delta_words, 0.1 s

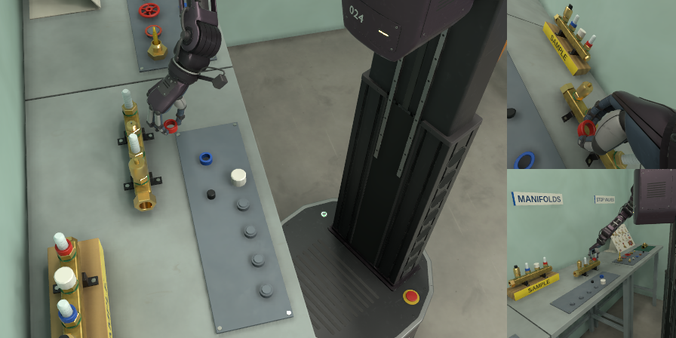R -171 990 848, 0 100 0, -83 0 -57, 22, tips 13 20 104, 20 54 106, 5 55 105, -9 35 48, -18 35 43. Base. Camera 1123, 0 80 60, 100 0 0

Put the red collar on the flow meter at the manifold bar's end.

R left 46 up 14 away 44 cw 1 close 15t502517495i498490497m500492497r500500500l500500500 B500500500
